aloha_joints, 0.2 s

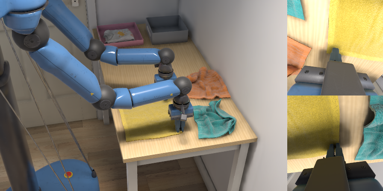R joints -5 29 65 0 -94 -86, 606 -170 16, 0 0 -100, 100 2 0, 8. L joints -18 32 62 0 -94 -71, 597 48 26, 0 0 -100, -100 -2 0, 0. Torso joints 667. Base. Camera 211 -1325 1093, 16 79 -60, 98 -20 0
[-0.312, 0.560, 1.084, 0.004, -1.640, -1.243, 0.00, -0.087, 0.509, 1.137, -0.002, -1.645, -1.501, 0.09, 0.667, 0.000, 0.000, 0.000]

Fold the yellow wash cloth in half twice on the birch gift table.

[-0.312, 0.558, 1.087, 0.004, -1.642, -1.243, 0.43, -0.086, 0.510, 1.129, -0.001, -1.638, -1.502, 0.09, 0.667, 0.000, 0.000, 0.000]
